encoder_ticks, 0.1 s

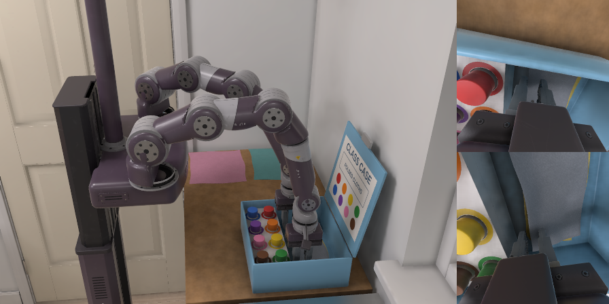R joints 8 65 5 95 0 14 -97, 464 -243 52, 0 0 -100, 100 0 0, 22. L joints -33 67 17 65 -1 31 123, 466 -73 53, 1 0 -100, 100 0 1, 22. Torso joints 880. Base. Camera 162 -1272 1009, 8 87 -49, 100 -10 -1
2134,2788,2110,3131,2043,2211,945,22,1673,2806,2238,2787,2041,2405,3451,22,880,0,0,2048

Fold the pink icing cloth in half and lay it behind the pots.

2135,2760,2110,3153,2044,2218,943,22,1672,2776,2242,2810,2041,2409,3452,22,880,0,0,2048
